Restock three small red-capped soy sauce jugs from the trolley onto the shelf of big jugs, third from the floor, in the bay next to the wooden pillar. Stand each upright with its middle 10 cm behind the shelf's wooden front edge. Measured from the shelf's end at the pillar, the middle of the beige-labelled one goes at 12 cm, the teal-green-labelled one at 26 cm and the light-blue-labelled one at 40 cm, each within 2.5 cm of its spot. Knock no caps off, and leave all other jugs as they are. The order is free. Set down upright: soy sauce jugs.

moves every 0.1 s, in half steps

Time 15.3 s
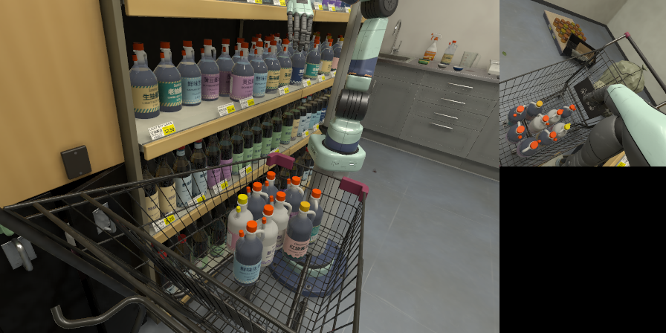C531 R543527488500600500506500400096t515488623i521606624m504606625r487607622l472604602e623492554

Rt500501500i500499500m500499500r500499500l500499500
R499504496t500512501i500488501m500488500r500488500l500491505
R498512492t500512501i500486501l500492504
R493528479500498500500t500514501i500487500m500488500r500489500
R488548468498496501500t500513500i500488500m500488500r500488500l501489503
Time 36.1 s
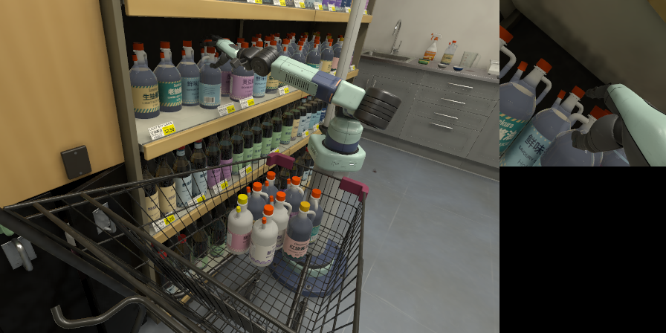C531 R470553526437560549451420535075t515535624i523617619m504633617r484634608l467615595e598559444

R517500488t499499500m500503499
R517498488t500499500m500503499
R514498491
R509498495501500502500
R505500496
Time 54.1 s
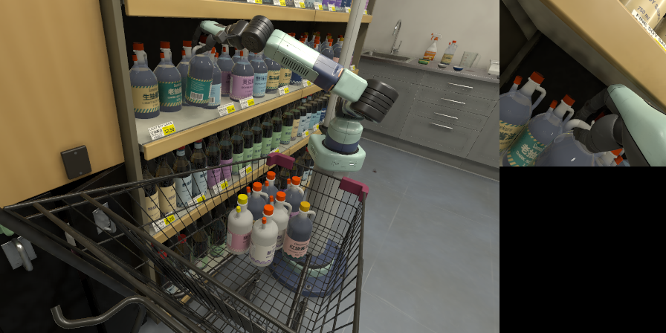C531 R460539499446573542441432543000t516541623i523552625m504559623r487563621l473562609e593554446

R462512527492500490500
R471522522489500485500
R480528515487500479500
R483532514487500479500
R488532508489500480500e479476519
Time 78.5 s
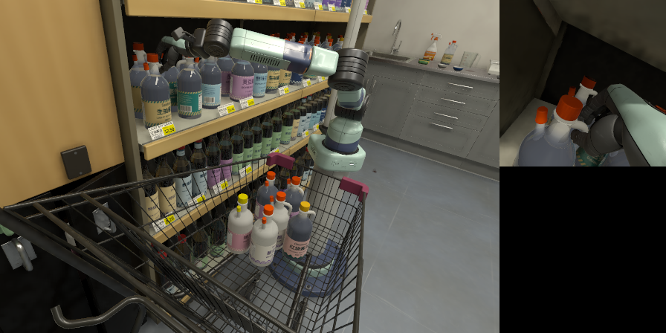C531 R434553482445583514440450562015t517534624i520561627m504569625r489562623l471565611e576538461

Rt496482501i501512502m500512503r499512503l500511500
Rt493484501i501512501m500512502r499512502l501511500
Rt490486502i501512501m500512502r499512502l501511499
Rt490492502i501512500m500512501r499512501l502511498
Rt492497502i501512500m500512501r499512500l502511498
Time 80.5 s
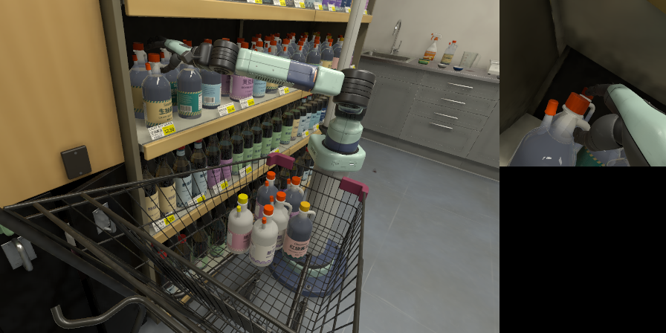C531 R435553480433568530444427541072t515539624i524618618m503635615r484631610l467614596e581549453

R511498490536490522500t497493500
R515498489528492516500t497490500
R517496488518496511500t498490500
R520496489t501499500i499501500r500501499
R516498491t503504499i499501499r500502499
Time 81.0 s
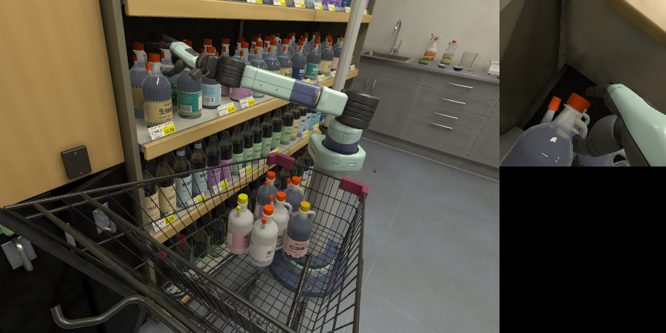C531 R438551478426556537450417525081t513530624i524618618m503636615r484632609l467615595e585562446

R513498494t503506499i499501499m501501501
Rt502504499r501501499
Rt501503499i500505497
Rt501503499i500505497
hold
Rt501502499
hold
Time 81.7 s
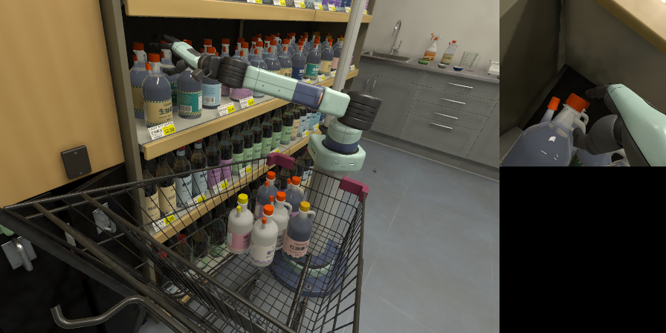C531 R439551478426556537450417525073t516538621i523617619m504637616r485633608l467615595e586563446

hold
R504494499
R509486495
R526476483499500498500
R545470469499500496500
R572472449498500494500
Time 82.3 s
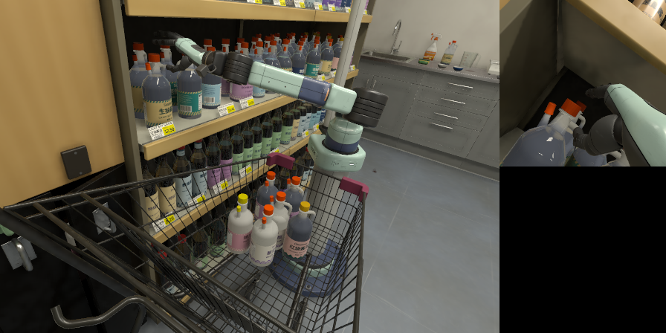C531 R444548475427557537449418526073t516538621i523617619m504637616r485633608l467615595e590560446

R592480434497500490500
R607488421494500489500t500500501
R610492418494500489500
R598494426495500491500
R581496440497500490500
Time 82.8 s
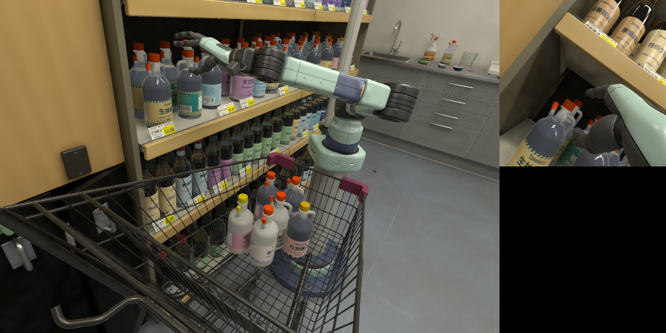C531 R464545459430563535444422528074t516538622i523618619m504637616r485633608l467615595e609554444

R551498462
hold
hold
hold
hold
hold
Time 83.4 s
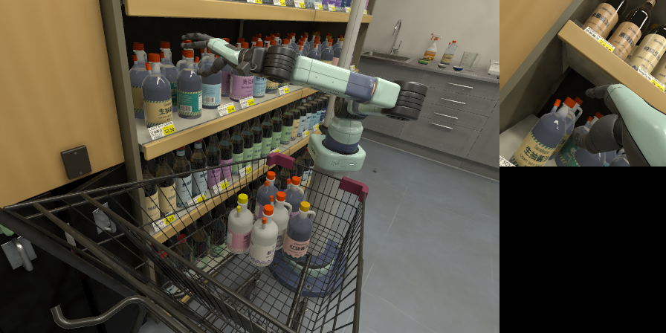C531 R469545455432564535442423529074t516538622i523618619m504637616r485633608l467615595e615552444

R503500503497502503500t499455502i498484506m500468510r502477512l504489508
R506502506496504506500t499451501i498488505m500471509r503479511l505490507
R515506514490508509500i499493503m500480505r502483508l504493505
R522512522486512515500t500484497m500495501r501491504l501498501
R530516534480516521500
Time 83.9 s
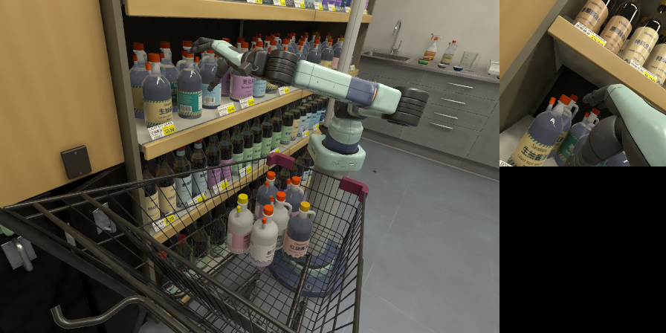C531 R471546458429562534449422536096t515489623i521605624m504607625r487609621l472604602e616556443

R535520543475520527500
R541522550472524530500
R543522549470524531500
R546522550470526531500
R544522551468526531500
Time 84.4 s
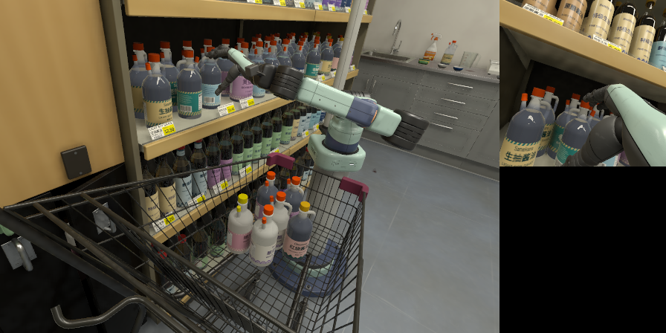C531 R480551468423553535473423558096t515488623i521606624m504607626r487607622l472604602e620572439

R544524551468526531500
R544524551469526533500
R540524552471526533500
R537524555471526533500
R530524560470526531500
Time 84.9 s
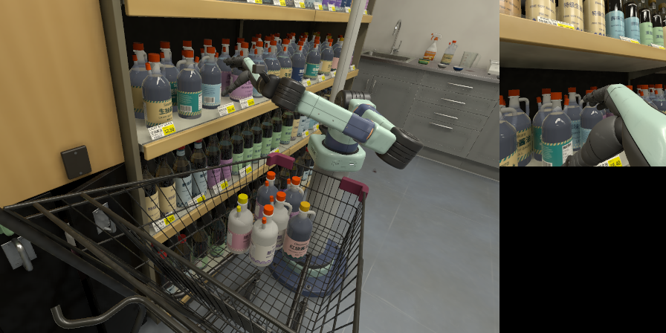C531 R488555479418542539503435576096t515488623i521606624m504607626r487607622l472604602e621586439

R525524563468526531500
R520522569468526531500
R515524571468526531500
R511522574470526531500
R509524573470526531500e459532503
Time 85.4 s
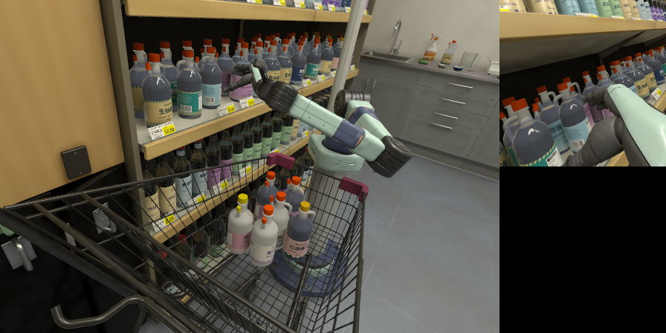C531 R492559493417532545530457585096t515488623i521606624m504607626r487607622l472604602e616594439

R509522575470526531500
R509524573469526533500
R508522575468526531500
R505522574470524531500
R499522570473522528500
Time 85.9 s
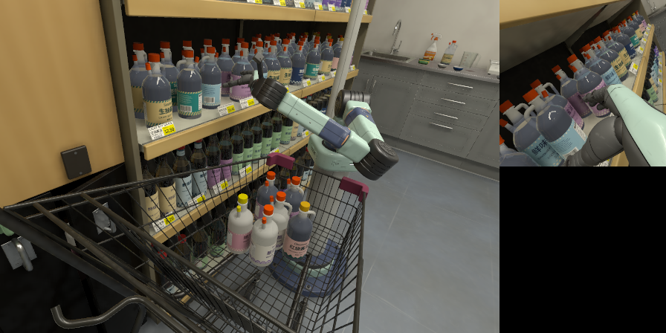C531 R494564509419524554552485584096t515488623i521606624m504607626r487607622l472604602e608598440

R492522566478518524500
R479520559483514518500
R471518554487510513500
R464514543
R463512535
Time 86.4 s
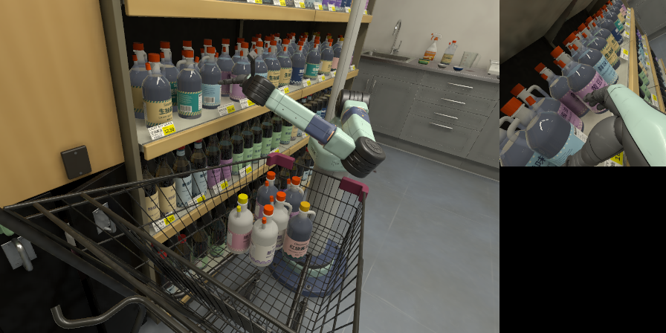C531 R489567520422521558560500580096t515488623i521606624m504607626r487607622l472604602e598598441

R467510528
R476506518
R487504511
hold
hold
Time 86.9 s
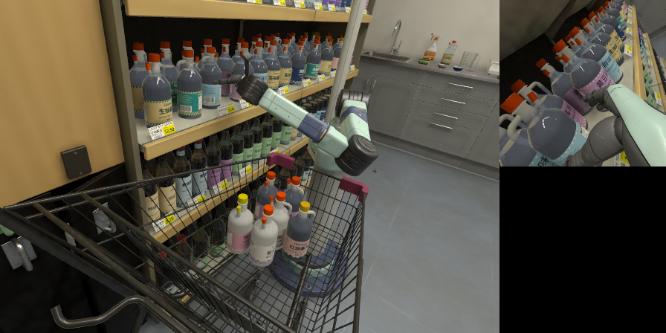C531 R485569523422521558560500580096t515488623i521606624m504607626r487607622l472604602e593597442

R498500501
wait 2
R497500503
R494502506
R485504511
R476506518
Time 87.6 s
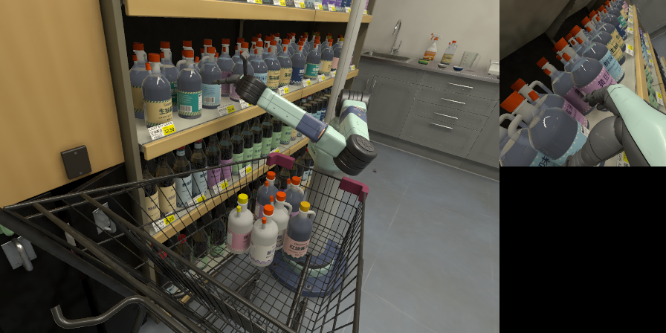C531 R484569525422521558560500580096t515488623i521606624m504607626r487607622l472604602e592597442

R468508525
R461510529
R458510533e454504515
R458510533
R458512533
